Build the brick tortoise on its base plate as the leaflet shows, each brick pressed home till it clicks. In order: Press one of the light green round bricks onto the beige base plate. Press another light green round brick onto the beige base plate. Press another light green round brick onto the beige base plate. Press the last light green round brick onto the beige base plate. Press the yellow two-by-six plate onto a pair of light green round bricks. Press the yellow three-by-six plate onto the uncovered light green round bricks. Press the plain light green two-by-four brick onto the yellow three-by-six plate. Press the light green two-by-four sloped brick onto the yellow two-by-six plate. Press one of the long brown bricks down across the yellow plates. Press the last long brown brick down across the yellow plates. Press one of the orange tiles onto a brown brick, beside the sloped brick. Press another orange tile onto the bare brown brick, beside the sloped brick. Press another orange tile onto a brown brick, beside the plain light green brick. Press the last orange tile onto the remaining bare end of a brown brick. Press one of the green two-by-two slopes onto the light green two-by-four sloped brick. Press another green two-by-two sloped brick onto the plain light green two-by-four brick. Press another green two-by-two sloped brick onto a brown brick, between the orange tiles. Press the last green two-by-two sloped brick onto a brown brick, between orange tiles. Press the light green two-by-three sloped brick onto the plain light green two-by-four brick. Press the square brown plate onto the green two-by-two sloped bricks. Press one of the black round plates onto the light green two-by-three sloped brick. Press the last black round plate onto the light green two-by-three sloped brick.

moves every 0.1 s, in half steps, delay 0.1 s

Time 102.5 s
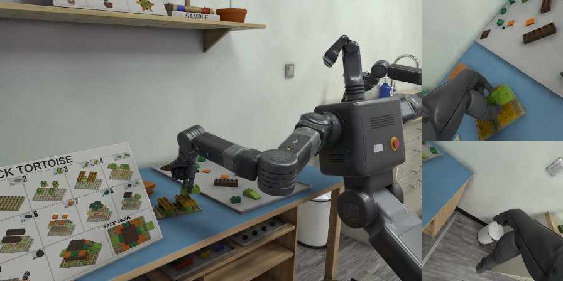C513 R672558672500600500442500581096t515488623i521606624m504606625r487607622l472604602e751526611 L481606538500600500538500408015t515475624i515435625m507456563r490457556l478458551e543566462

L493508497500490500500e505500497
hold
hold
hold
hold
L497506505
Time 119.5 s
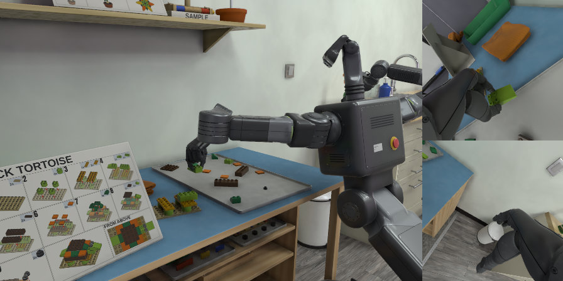C513 R672558672500600500442500581096t515488623i521606624m504606625r487607622l472604602e751526611 L488599579500600500583500555015t515474624i515435625m506455562r490457556l478458551e504547515

hold
L491498496500484500500
L482498492500468500500
L477500489500458500500
L476500487500458500500e498484517
L476498485500458500500e499476515
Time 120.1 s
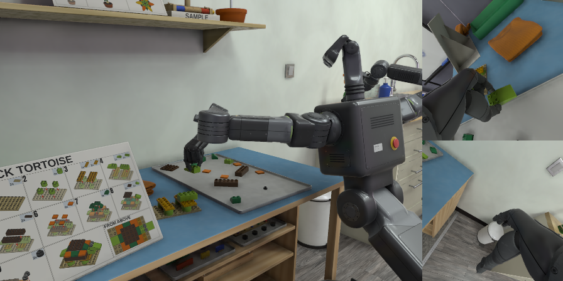C513 R672558672500600500442500581096t515488623i521606624m504606625r487607622l472604602e751526611 L485599578500600500573500569015t515474624i515435625m506455562r490457556l478458551e504548517

L476496483500458500500e500474516
L477498481498458500500e500480510
L476498477498458500500e500484510
L476498475500460500500e501482506
L475498473500460500500e501484504
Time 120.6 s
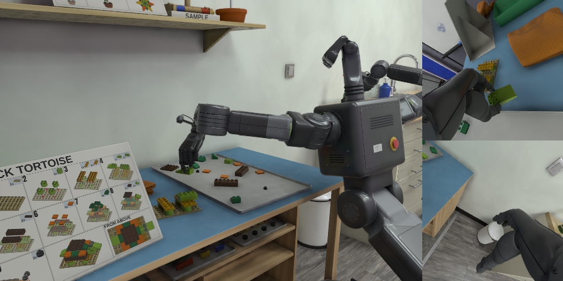C513 R672558672500600500442500581096t515488623i521606624m504606625r487607622l472604602e750526611 L479599573500600500544500590015t515474624i515435625m506455562r490457556l478458551e504542520

L476498469500458502500e500484502
L475500465500458500500e501490498
L476498458500458500500e500492492
Re500496498 L475498455500458500500e504492489
L475498446500458500500e506492482
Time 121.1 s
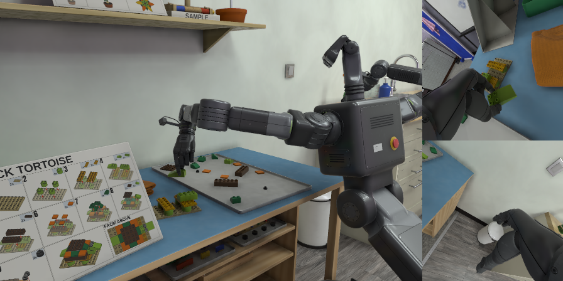C513 R672558672500600500442500581096t515488623i521606624m504606625r487607622l472604602e751526611 L473599566500600500510500599015t515474624i515435625m506455562r490457556l478458551e504539520

L476498440500458500500e505494478
L477498429500458500500e509494467
L476498417498460500500e511498458
L477500401498462500500t504467487e515498449
L479504394500466500500e515506443
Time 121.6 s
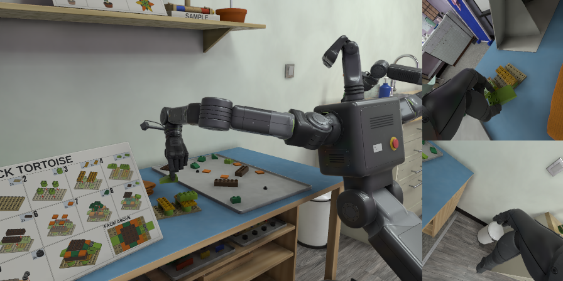C513 R672558672500600500442500581096t515488623i521606624m504606625r487607622l472604602e750526610 L467599550500600500475500597015t515474624i515435625m506455562r490457556l478458551e506538514

L484516407500474500500e514516447
L491528428500484500500e510526456
L495534460498492500500e504530474
L499534486e500522492
L500522500e498514500
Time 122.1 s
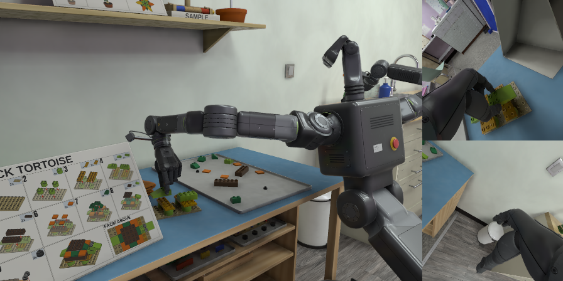C513 R672558672500600500442500581096t515488623i521606624m504606625r487607622l472604602e750525610 L463604530500600501456500590015t515474624i515435625m506455562r490457556l478458551e508542502

Le500506500
hold
hold
hold
hold
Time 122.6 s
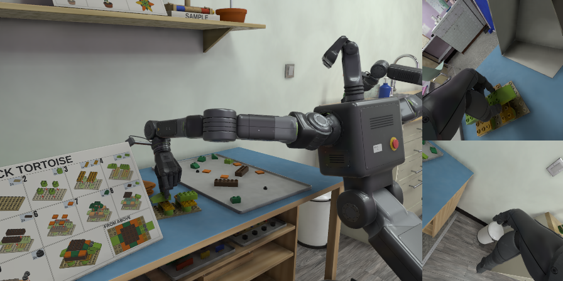C513 R672558672500600500442500581096t515488623i521606624m504606625r487607622l472604602e750526610 L463607529500600500456500590015t515474624i515435625m506455562r490457556l478458551e508544502

L502504500500502500500
L500508498
L500508498500502500500
L500506500e497510495
Le501512496
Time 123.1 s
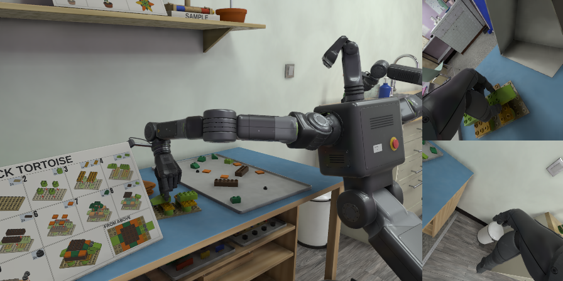C513 R672558672500600500442500581096t515488623i521606624m504606625r487607622l472604602e750526610 L463609529500600500457500590015t515474624i515435625m506455562r490457556l478458551e508544502

L502504500
L500506500
L500510502
L500512502e500508500
Re499504502 L500516500e500514498
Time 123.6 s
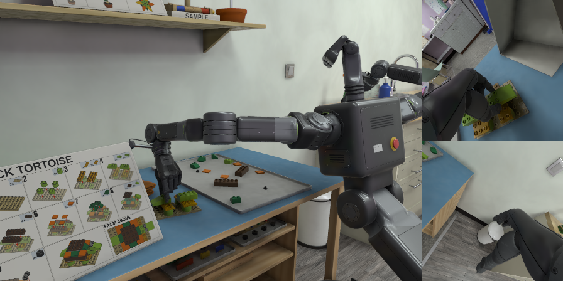C513 R672558672500600500442500581096t515488623i521606624m504606625r487607622l472604602e750526610 L463610529500600500457500590015t516474624i515434625m506455562r490457556l478458551e508546502

L500518500500500500500
L500516500
L500516500
hold
hold
L500508500t501483496i502517495
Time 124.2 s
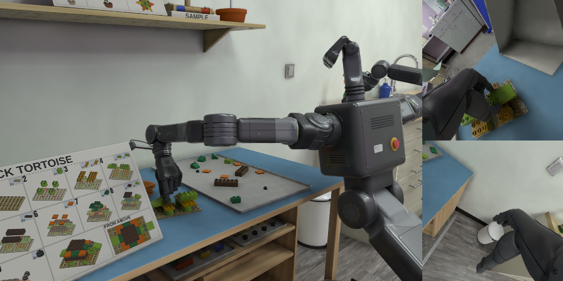C513 R672558672500600500442500581096t515488623i521606624m504606625r487607622l472604602e750526610 L463611529499600500457500590014t516474624i515434625m506455562r490457556l478458551e508548502

L500502498t500501500i500501500
L500500500i500499500
L500498500t500501500i500498500
L500492502t500501500i500498500
L500486502t500502500i500498500
